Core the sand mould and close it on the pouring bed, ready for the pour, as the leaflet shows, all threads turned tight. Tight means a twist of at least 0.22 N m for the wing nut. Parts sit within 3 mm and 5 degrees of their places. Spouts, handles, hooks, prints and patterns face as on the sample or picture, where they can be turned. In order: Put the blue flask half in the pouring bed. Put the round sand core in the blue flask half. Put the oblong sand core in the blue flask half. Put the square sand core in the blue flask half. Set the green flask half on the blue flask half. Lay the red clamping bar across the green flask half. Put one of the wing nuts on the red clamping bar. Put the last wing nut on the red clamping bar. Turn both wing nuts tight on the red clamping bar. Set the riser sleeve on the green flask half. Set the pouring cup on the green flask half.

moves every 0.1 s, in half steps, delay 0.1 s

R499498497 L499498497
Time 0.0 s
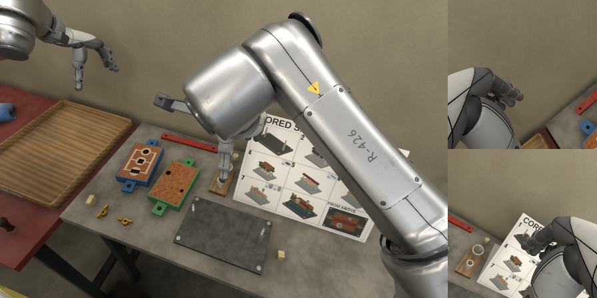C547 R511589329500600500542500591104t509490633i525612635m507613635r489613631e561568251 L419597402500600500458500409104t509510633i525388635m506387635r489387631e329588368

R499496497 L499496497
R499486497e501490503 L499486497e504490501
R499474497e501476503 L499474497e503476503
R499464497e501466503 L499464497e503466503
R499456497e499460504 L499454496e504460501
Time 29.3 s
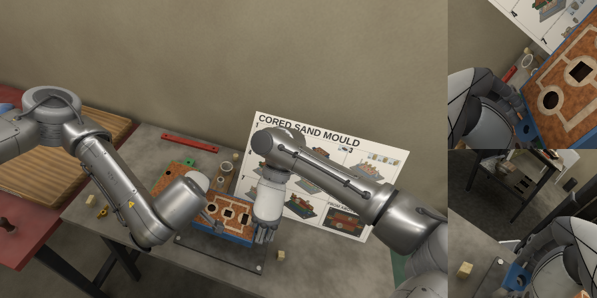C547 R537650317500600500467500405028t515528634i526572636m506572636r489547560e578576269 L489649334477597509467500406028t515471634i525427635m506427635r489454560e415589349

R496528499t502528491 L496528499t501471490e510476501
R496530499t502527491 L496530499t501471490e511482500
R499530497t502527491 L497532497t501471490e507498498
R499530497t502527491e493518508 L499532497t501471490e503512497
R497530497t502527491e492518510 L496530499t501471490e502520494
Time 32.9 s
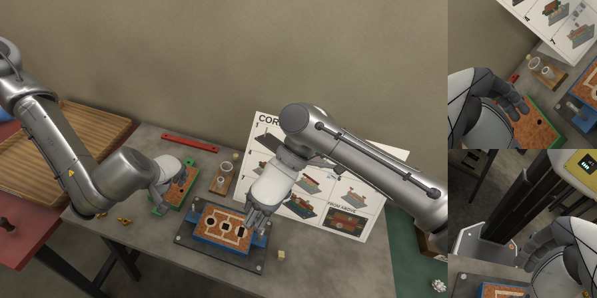C547 R530625315497600505428501431039t514523634i526577636m507578636r489544571e584560256 L472640340490599507443500418048t513481634i526417636m507417635r489456571e386567356

R432454548506562506500t500499500i500499500m500499500r500499500 L400482531489530488500
R438478569507562505500t500501500 L402484532490522492500
R451502587509562505500i500501500e487500531 L402488532e374462448
R463520593511562504500t500501500i500501500e486502535 L405488530
R476532593512562502500r500501500 L410490528500500500500
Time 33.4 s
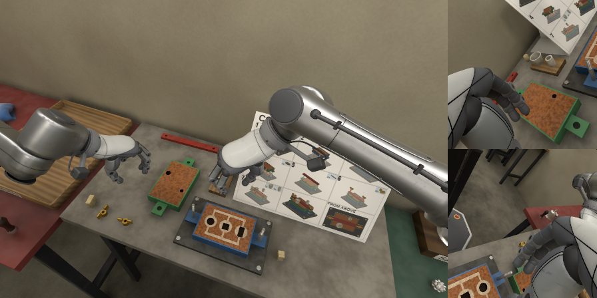C547 R514615330499599512402501482034t514525634i526575636m507576636r489543571e583555258 L445635348500600500425500434048t513481634i526417636m507417635r489456571e341560346

R487540593511562500500 L417492524
R494546591511562500500 L437500518
R499550589511562498500 L457506513
R504554586511562498500 L478504507
R506558585512560496500
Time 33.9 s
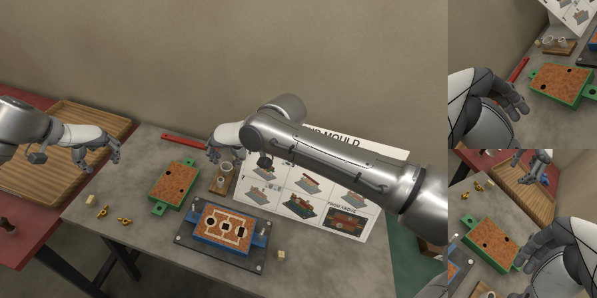C547 R511628358510598517411502545034t514525634i526576636m507576636r489544571e577561271 L425635355500600500425500434048t513481634i526417636m507417635r489456571e321555332

R509560584512560496500
R512562582511562493500
R514564581509562493500 L501500496
R515564577509560493500
R516562569507554492500
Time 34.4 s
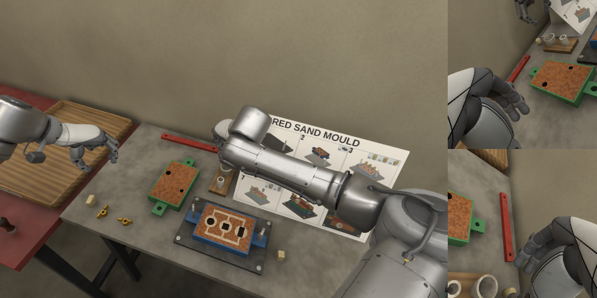C547 R515645381524596513450501587034t514525634i526576636m507576636r489544571e566582285 L425635355500600500425500434048t513481634i526417636m507417635r489456571e321556332

R514552556505546491500
R508534537505532493500
R506520519504518495500
R505512510503512497500
R503512510503510499500
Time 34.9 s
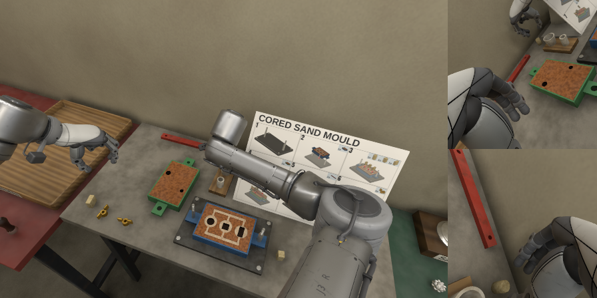C547 R518655393532595506480501598034t514525634i526576636m507576636r489544571e556592292 L425635355500600500425500434048t513481634i526417636m507417635r489456571e321556332

R505512510503510499500
R505512510501510498500
R505510510501510498500 L501498498
R503508510501508498500
R502504505501506498500
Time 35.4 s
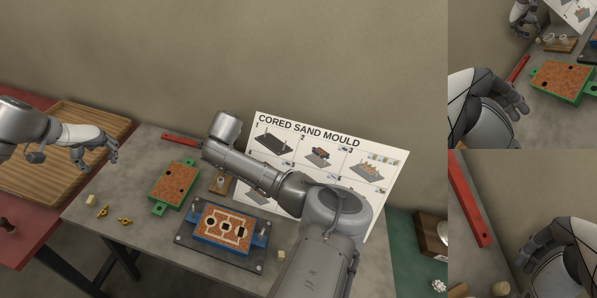C547 R519658396533594504489500599034t514525634i526576636m507576636r489544571e553594295 L425635355500600500425500434048t513481634i526417636m507417635r489456571e321556332

hold
hold
hold
R507512498e496504501
R511526498e497508497
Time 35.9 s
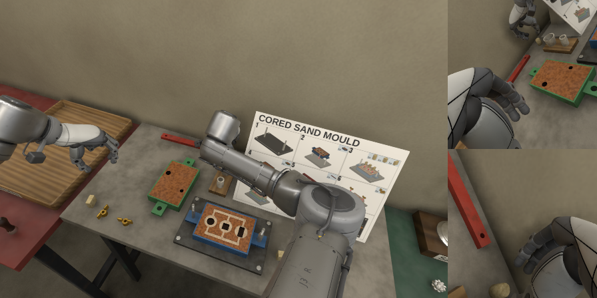C547 R519659397534594503492500600034t514525634i526576636m507576636r489544571e551595295 L425635355500600500425500434048t513481634i526417636m507417635r489456571e321555332

R513534498
R515536499502498501500t500501500i500498500m500498500
R513530498t501504501i500494500m500494500
R511524498t501508501i500491500m500491500
R508514496t502510500i500489500
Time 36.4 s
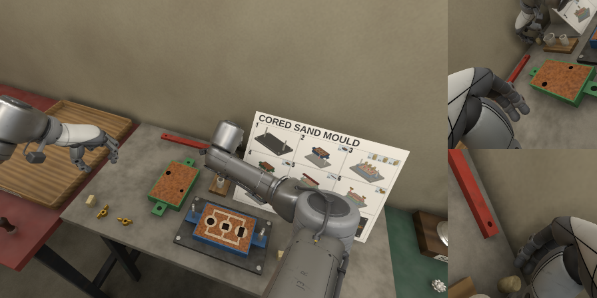C547 R523667397534594504491500600031t515527634i526574636m507574636r489544571e551599294 L425635355500600500425500434048t513481634i526417636m507417635r489456571e321556332

Rt501506500i500494500m500494500
Rt501505500i500496500m500495500
R501498498t501508497i499496498m500496498r500500499
Rt502516494i498492497m500494496r500500497
Rt501512495i499494497m500496497
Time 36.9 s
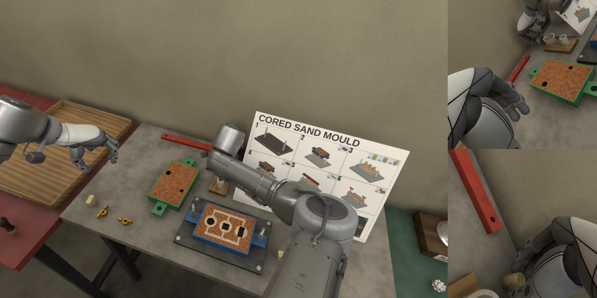C547 R523669397534594504491499600015t516534635i526565636m507565636r489544571e550600294 L425635355500600500425500434048t513481634i526417636m507417635r489456571e321555332

Rt501511497i499494498r500500497
Rt500510497r500500497 Lt499503501i499496501m500505498
Rt500510497r500500497 Lt498512502i497486502m499521486
Rt500511497r500500497 Lt497520501i495479501m499530469
Rt500511497r500501497 Lt496523498i493481498m500528455
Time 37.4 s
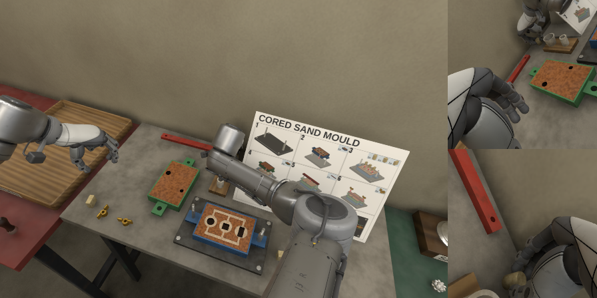C547 R523669397534594504491499600014t516535634i526565635m507565635r489544566e550600294 L425635355500600500425500434051t513486635i524411637m506426631r489456571e321555332

Rt500511497r500501497 Lt498517497i494485496m501514462
Rt500510497r500501497 Lm501505482
Rt500510497 Li498495499m501501493
Rt500510497r500501498 Lm500500496
Rt500510497
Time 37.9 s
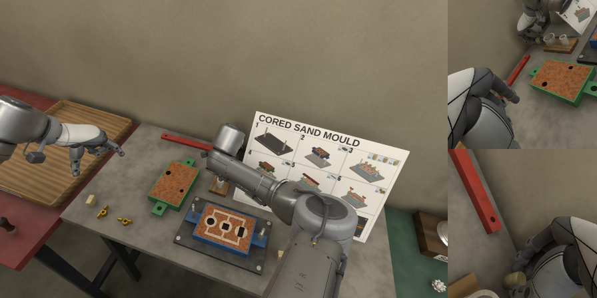C547 R523669397534594504491499600014t516535634i526566635m507565635r489545561e550600294 L425635355500600500425500434073t509510633i516387634m507454583r489456571e321555332

Rt500513496i498492498m500495498r500501499
R501494496t501514496 L501500496500504500500t501495501i500502501
R499474496t501514496i498491497m499494498 L496504494500518500500t501492501i500505501
R499450496t501514496 L490508492500534500500t502490501i500508501
R497426484t500514496i499491497 L486510491500548500500t502490500i500509500
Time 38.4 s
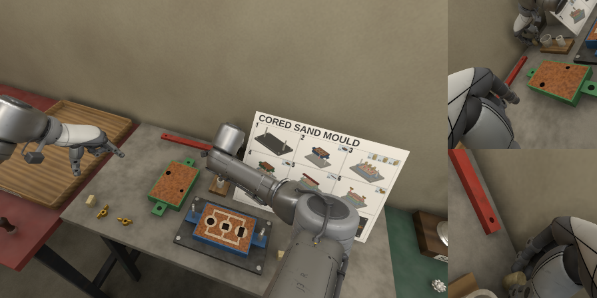C547 R523667397534594504491499600013t516536634i525566636m507565635r489546560e551599294 L425636355500600500421500439067t509505634i516391635m506453580r489456571e321555331

R492412470t500514496e527448495 L485512488500556500500t502490500i500506499e505462493
R487416447t500516495e537448485 L485514488500558500500t502490500e520450505
R481432428t501518494i498490497m500493497 L487514489500556500500t502489500i500505499e538438513
R479456425t501519493i498489496m500492496 L491512490500548500500t502489500i500507500e552430520
R481478432t501520493 L491508495499538502500t502490500i500510500e562432524
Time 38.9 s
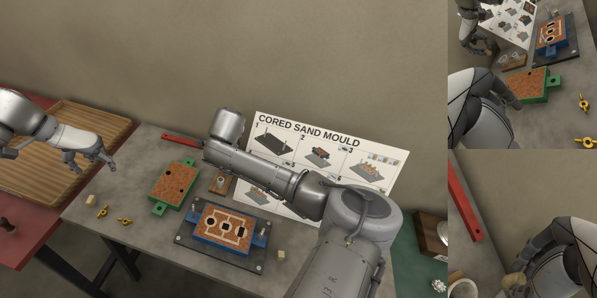C547 R519646385534594505491498600013t516536634i526565636m506565635r489546560e562587288 L420641352501600500401501490042t512487634i516404635m506453580r489456571e325541331

R482488437t500519493 L491508497501534503500t500498500i500510500e552454522
R478494424t500519493 L489512494501542503500t500499500i500511500e515512518
R470500405t500519493 L488516487499554502500i500505500e494554517
R466508397t500519493 L485516482497558501500i500504500
R467514395t500519493 L486514485499560502500t500498500
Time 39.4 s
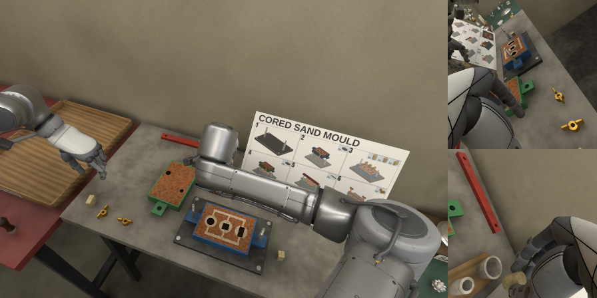C547 R514643366534594505491498600012t516536634i526565635m506565635r489546560e568587282 L417644351500600501403500526030t513482634i516418636m506453580r489456571e329540334

R469518394t500520493 L489516488499560502500t500501500i500503500
R470524397t500520493e507524479 L489518490499560502500t500494499i500508499m500500499r500500499
R471528401496502499500t500520493 L487518489499560502500t500499500i499500500m500500501r500501500
R473532408t500519493 L486520491499558502500t500499500i500498500m500500501e540526531
R478534431t500519493 L488520492499558502500r500500501e543522530
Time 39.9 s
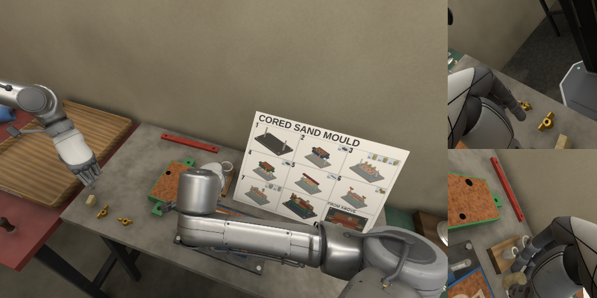C547 R504649336534594504491499600012t516536634i526565635m506565635r489546560e571596274 L413649348501600500436500577025t514479634i516422635m506453580r489457571e334552341

R489536460t500519493m500492497 L490520492499558502500e541520527
R496526482t500518494 L490522492499558502500e543526528
R498510493t499513496i498492497m500495498 L492522493501558503500e544522526
Rt499513496 L493520495502554501500e545518524
Rt499513496 L495518496502550501500
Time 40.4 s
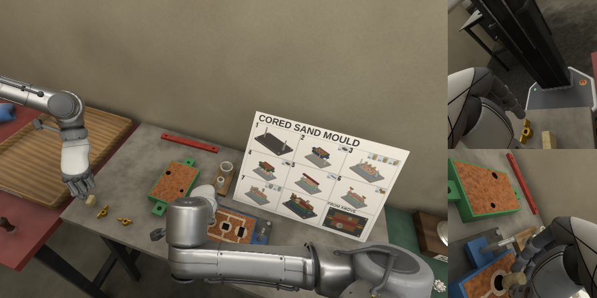C547 R502656329534594503491500600013t516536634i526565635m507565635r489546560e570601272 L411655347501600500481500598027t514479634i517419635m506453581r489456572e343556346

Rt499513496 L498512495501538503500
Rt499513496 L499508496499522502500
Rt499513496 L501504498500512500500
Rt499513496
Rt499513496 L499498497
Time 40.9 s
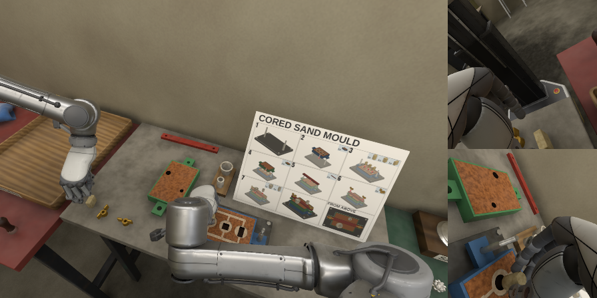C547 R502656329534594503491500600013t516536634i526565635m506565635r489546560e570601272 L410658347501600500512500599027t514479634i517419635m506453581r489456572e349559349

Rt499513496
Rt499513496
Rt498513496
Rt498513496
R498500499t498513496
Rt498513496
Rt498513496
Rt498513496
Rt498513496
Rt498513496
R501502498t498513496
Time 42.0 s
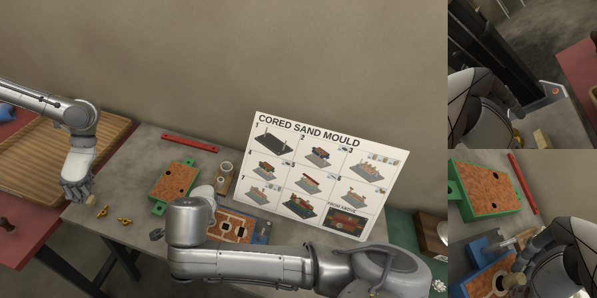C547 R502656329534594503491500600013t516536634i526565635m506565635r489546560e570601272 L410658347500600500512500599027t514479634i517419635m506453581r489456572e349559349

R501504498t498513496
R501506498t498513496
R499508497t498513496
R499508497t498513496
R501504498t498513496
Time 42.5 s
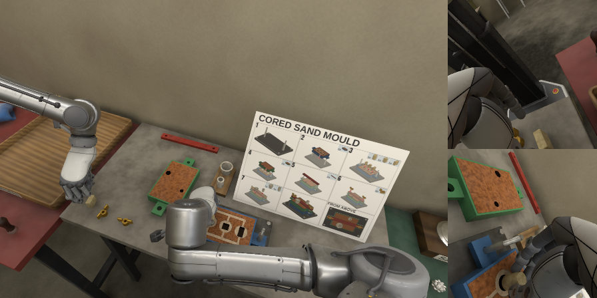C547 R502658329534594503491500600013t516536634i526565635m506565635r489546560e570603272 L410658347500600500512500599027t514479634i517419635m506453581r489456572e349559349

R501502498t498513496
R501504498t498513496
R499504497t498513496
R501504498t497513496
R501506498t497513496
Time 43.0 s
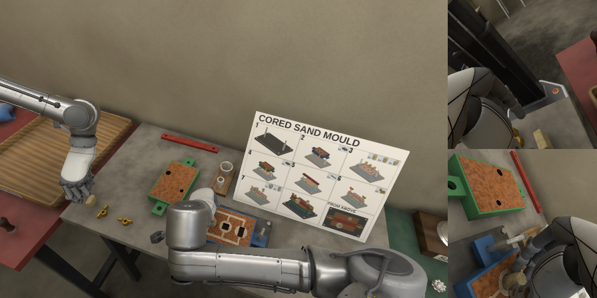C547 R502660329534594503491500600013t516536634i526565635m506565635r489546560e570603272 L410658347500600500512500599027t514479634i517419635m506453581r489456572e349559349

R501508498t497514496
R499510497t497514495
R499508497t497514495
R501498498t498516495i499492497
Rt498518494i499491497m500494498
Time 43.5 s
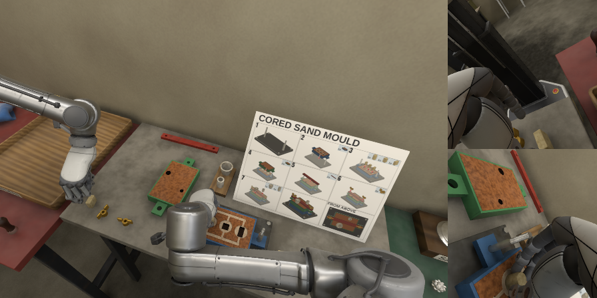C547 R502661329534594503491500600013t516535634i526565635m506565635r489546560e570604271 L410658347500600500512500599027t514479634i517419635m506453581r489456572e349559349

Rt498517494
Rt498517495
Rt497517494
Rt497517494
Rt498515495i498491497
R499498497t499507498i499496499m500497499 L499508497
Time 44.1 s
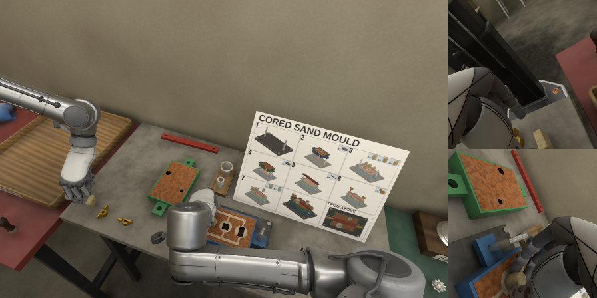C547 R502661329534594503491500600013t516536634i526565635m507565635r489546560e570604271 L410658347500600500512500599027t514479634i517419635m506453581r489456572e349559349

R499496497t500499500i500501500m500501500 L499522497
L501534498
R501496498i500501500m500501500 L501536498500498500500t500499500i500501500
Rt500499500m500501500 L499534496t501496500i500504500
Rt500498500i500502500m500502500 L499528497t501492500i499508500
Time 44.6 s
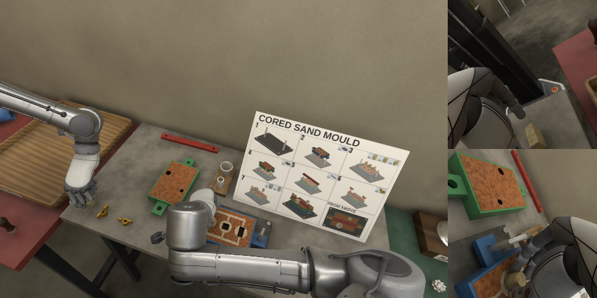C547 R502660329534594503491500600016t516534634i527566635m507567635r489546560e570604271 L410666347500600499511501599026t514479634i517420635m506453581r489456572e350564350

R499488497t499494500i500506500m500507500r500499502 L499518497t502490500i500510500
R499474497m500506500r500499505 L501506498t500497500i500504500m500500499r500500499
R501466498i499504500r500499506 Lt500502500i500501500
R501468498t500499500r500499506 Lt500497499i500506498
R499478497r500499505 Lt501489498i502513497m500500497r500500497
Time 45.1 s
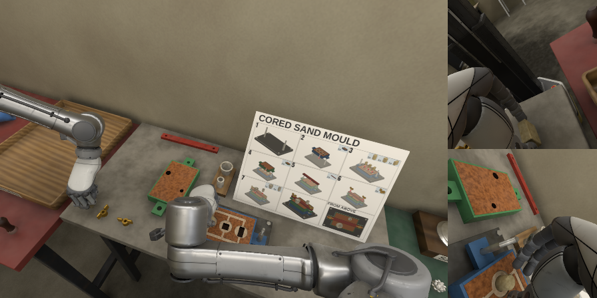C547 R502654329534594503491500600029t515528634i526573635m507573635r489545567e570601272 L410670347500600500511500599016t515473634i516428635m507453580r489456571e351567350

Rr500499504 Lt501483496i502518495m500500496
Rr500499503 Lt501484496i502516496r500500497
Lt501483495i502516495m500500497r500500497
Lt501483495m500500497r500500497
Lt501483496m500500497r500500497
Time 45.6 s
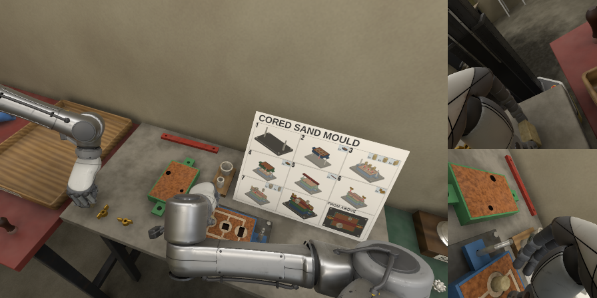C547 R502653329534594503491500600029t515528634i526573635m507573635r489543571e570601273 L410670347500600500511500599013t515471634i517430635m507453574r489456566e351567350

Lt501484496m500500497r500499497
Lt501483496m500500497r500499497
Lt501483495m500500497r500499497e492518497
Lt501483495m500500497r500499498e487532494
R508494501499500502500 L499488496500498500500t501483495m500499498r500499498e483520494
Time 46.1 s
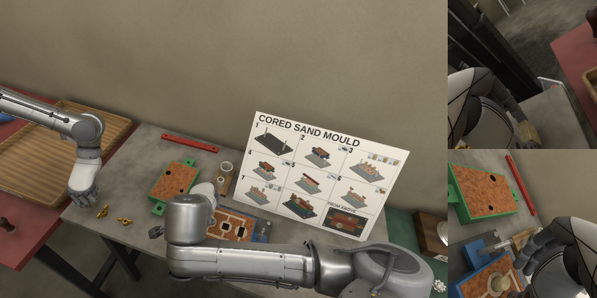C547 R502653329534594503491500600029t515528634i526573635m507573635r489543571e570601273 L410669347500600500511500599013t515471634i517431635m507453570r489455562e350568350

R519486507501498504500e518478485 L501470496500494500500t501483495m500499498r500499499
R539476509501498504500e531460471 L513452494500482500500t501483495m500498499r500499499
R563466507500498506500 L535442491500466500500t501483496m500499499
R580462500499498510500 L552444484500452500500t501483496
R592458492500496513500 L568446481500444500500t501483496
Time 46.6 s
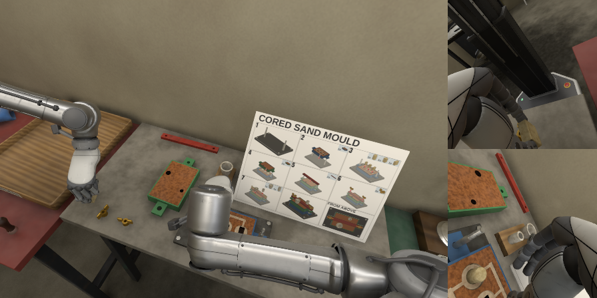C547 R512648331530595503490500599029t515528634i526573635m507573635r489543571e577593266 L415659346500600500492500600014t515471634i517430635m507451568r489454560e346566348

R597458483500496513500 L577452478500442500500t501483495
R599462477499496510500e541422394 L582458478500442500500t501483495
R600464475499498510500e530420396 L584464476499442497500t501483495e509490503
R600466473500498513500e519424397 L584468476499442497500t501483495e525472507
R599468471498496512500e509428401 L584470476501442498500t501483495
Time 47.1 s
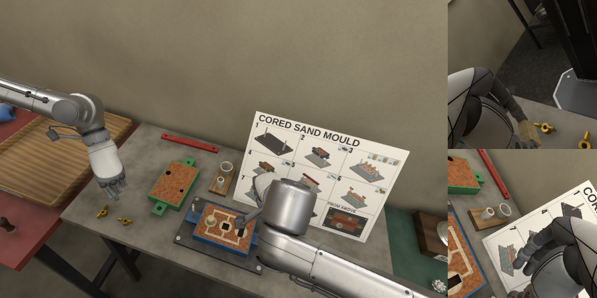C547 R539638327519598503487500599029t515528634i526573635m507573635r489543571e590573237 L437648340499600500441500581014t515471634i517430635m507451567r489454560e347560348

R600468469499496510500e501430411 L586470477501440498500t501483495
R594474467499498510500 L582474478501442498500t501483495
R585478468499498510500 L575478479501450496500t501483495e548468508
R577482467499498510500 L571482478501454496500t501484495e545496509
R573490460499498510500 L574482475499450497500t501484496e533538516
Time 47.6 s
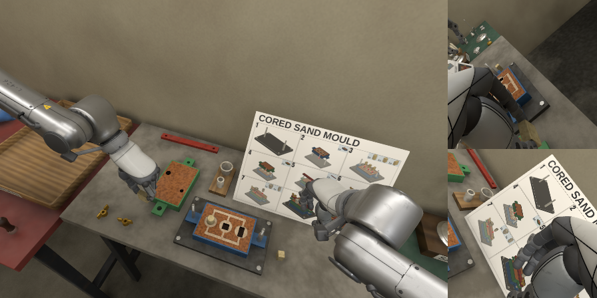C547 R567631317508600502483500599029t515528634i526573635m507573635r489543571e589552210 L461640334498600500407498536014t515471634i517430635m507451567r489454560e362548351

R569500448499498508500 L579482474499446496500t501483496e529582519
R545512444497498508500 L583484476501444496500t501483496
R518520447498498506500 L587484475503442497500t501483495
R503520461499498504500 L591486477503440497500t501483495
R497516473 L591490477501440496500t501483495
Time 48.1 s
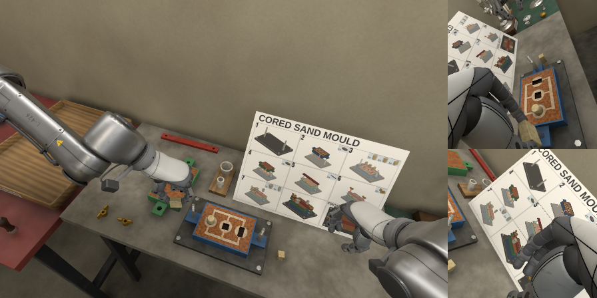C547 R577634304501600501481499598029t515528634i526573635m507573635r489543571e585546199 L485636328499600499401499484014t515471634i517430635m507451567r489454560e379568356

R494508487497500501500 L591494477501442496500t501483495e622546496
L589500476503442499500t501483495e632532487
L588508478503440499500t500483495e636532475
L589516480503440499500t500483495e636538463
L584528483503442499500t500483495e626542453
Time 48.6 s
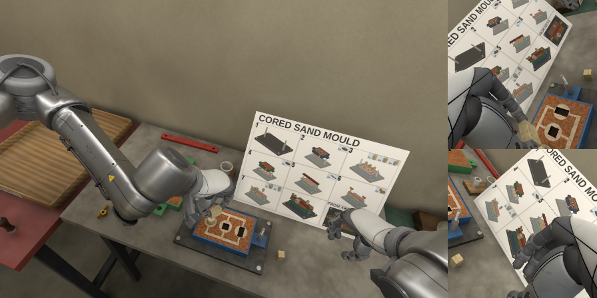C547 R577635303500600500481500598029t515528634i526573635m507573635r489543571e585546199 L510637323500600499425499433014t515471634i517430635m507451567r489454560e413578351

L575544486503442499500t500483495e616546445
L556556492503444499500t500483495e596552444
L536564500502450501500t500483495e571556448
L518560502502464501500t500483495e545546461
L506546502503480499500t500483495
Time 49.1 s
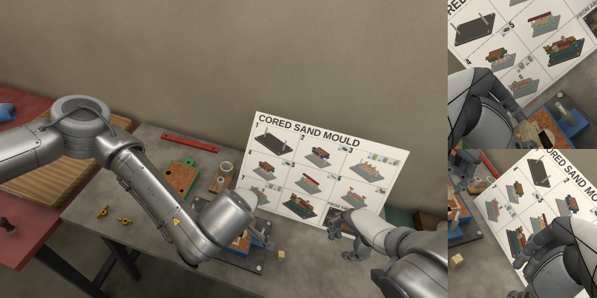C547 R577635302500600500481500598029t515528634i526573635m507573635r489543571e585546199 L524651321500600499461499408014t515471634i517430635m507451567r489454560e433588340

L499524502503492499500t500483495
Lt500483495
L497500497t500483495
Lt500483495
Lt500483495
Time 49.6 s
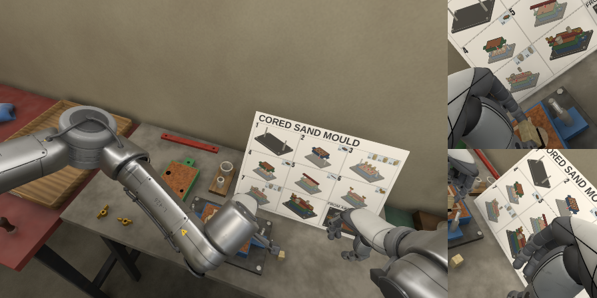C547 R577635303500600500481500598029t515528634i526573635m507573635r489543571e585546199 L524656322500600500467500406014t515471634i517430635m507451567r489454560e436593337

Lt500483495
L496498501t500483495
R494498500 Lt500483495
Lt500483495
Lt500483495
Lt500483495
Lt500483495
L496500499500498500500t500483495
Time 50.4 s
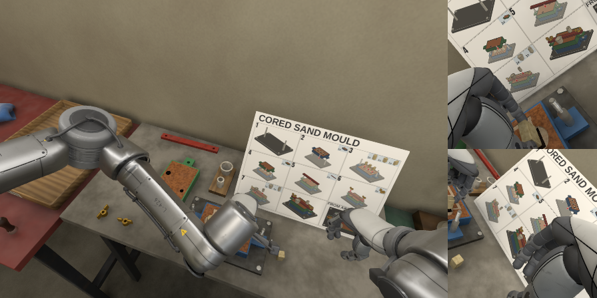C547 R577635303500600500481500598029t515528634i526573635m507573635r489543571e585546199 L524656322500600500467500406014t515471634i517430635m507451567r489454560e436593337

L498502499500494500500t500483495
L498504499500494500500t500483495
L498506499t500483495
L497506501t500483495
L496506501t500483495
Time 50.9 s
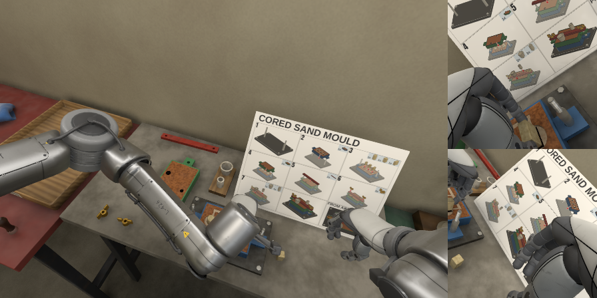C547 R577635303500600500481500598029t515528634i526573635m507573635r489543571e585546199 L524657322500600500470500405014t515471634i517430635m507451567r489454560e436594337

L496504499t500483495
L498502499t500483495
L498502499t500483495
L498502499t500483495
L497504497t500483495
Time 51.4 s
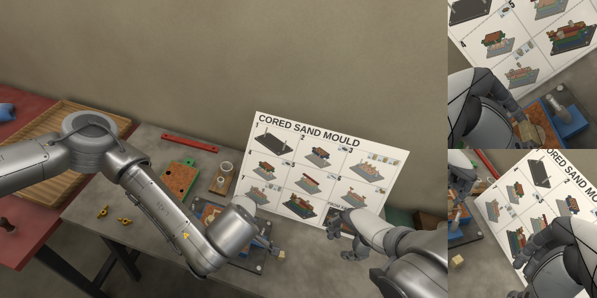C547 R577635303500600500481500598029t515528634i526573635m507573635r489543571e585546199 L524659322500600500470500405014t515471634i517430635m507451567r489454560e436595336

L497506497t500483495
L498508499t500483495
L498508499t500484495
L496506499t500484495
Lt500483495
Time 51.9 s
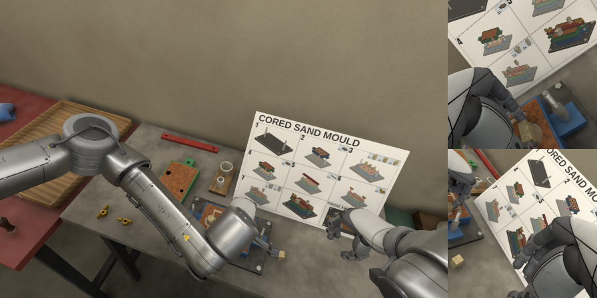C547 R577635303500600500481500598029t515528634i526573635m507573635r489543571e585546199 L524661322500600500470500405014t515471633i517430635m507451567r489454560e436597336

Lt500483496
Lt500483496
Lt500483496
Lt500491498i501509498
L496498499t500499500i500501500
Lt500501500i500499500
hold
R490502499500502500500t500499500i500502500m500501500 Lt500501500i500499500
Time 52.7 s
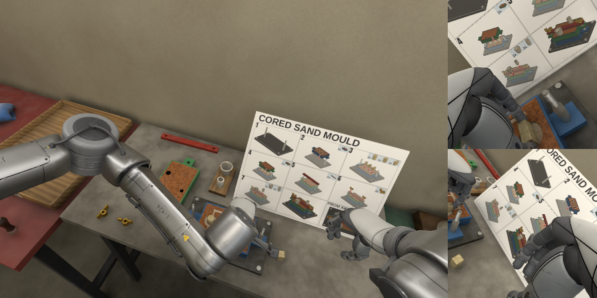C547 R577635303500600500481500598029t515528634i526573635m507573635r489543571e585546199 L524661322500600500470500405017t515473634i516429635m507451567r489454560e436597336

R478514503500506500500
R462528506500512500500m500501500 L498488499t499504500i500497500
R448540509500518500500 L498468499i500497500e505478504
R438548512502520501500 L487448502500504500500t500502500i500496500m500501502r500501502
R433552515502522501500 L463436510500516500500i500497500m500501506r500502505
